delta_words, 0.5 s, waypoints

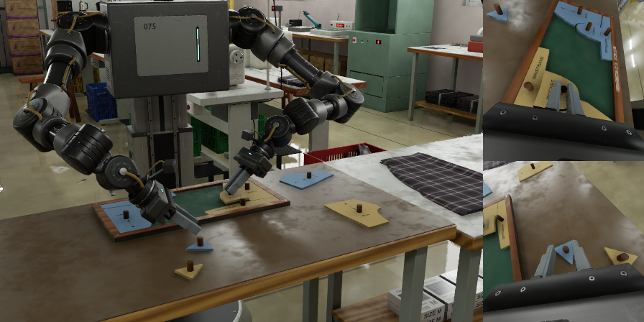R -114 505 1126, 73 65 18, 23 0 -97, 32. L -35 524 1406, -64 67 -37, -50 0 87, 12. Camera 563, 0 30 95, 100 1 0

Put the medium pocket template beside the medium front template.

R right 0 L right 1 down 10 tipaway 0 close 12
